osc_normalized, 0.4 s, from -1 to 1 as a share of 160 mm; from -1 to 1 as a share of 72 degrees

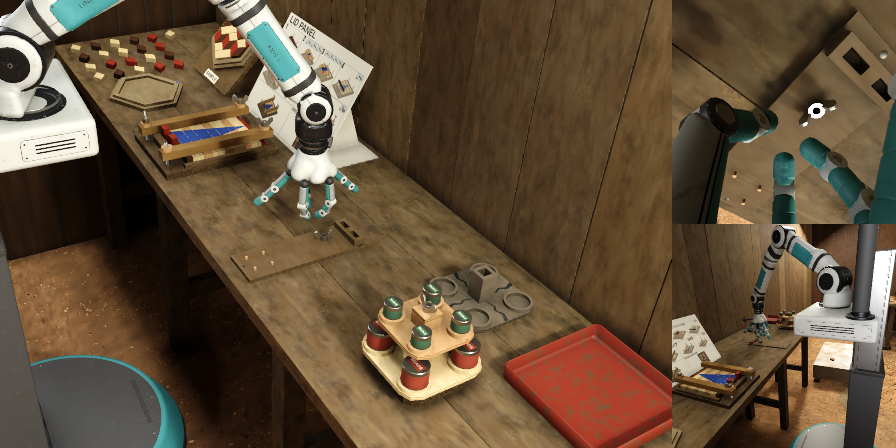R 579 -201 881, 0 1 -100, -18 -98 -1, 27, tips 0 -22 146, 113 -36 130, 12 18 146, -12 17 147, -109 -36 132. Base. Camera -96 -1494 1827, 41 72 -56, 88 -47 5

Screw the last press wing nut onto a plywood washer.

[-0.018, -0.069, -0.002, 0.002, 0.003, -0.024, 0.66, 0.000, 0.000, 0.000, 0.000, 0.000, 0.000, 0.000, 0.000, 0.000, 0.000, 0.000, 0.000, 0.000, 0.000, 0.000, 0.000, 0.000, 0.000]
